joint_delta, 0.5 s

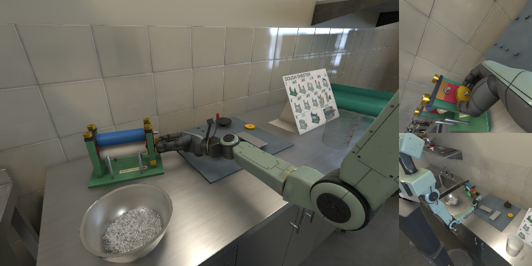R joints 19 6 82 76 -37 22, 713 -29 90, 60 80 -2, 77 -58 -26, 43, tips 19 27 148, 27 88 150, 4 90 150, -16 83 146. Torso joints 750. Base. Camera 209 378 448, 55 -71 -45, -79 -61 -2

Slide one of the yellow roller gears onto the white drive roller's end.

R500500500500500500514t500490500i500509500m500509500r500510500 B500500500
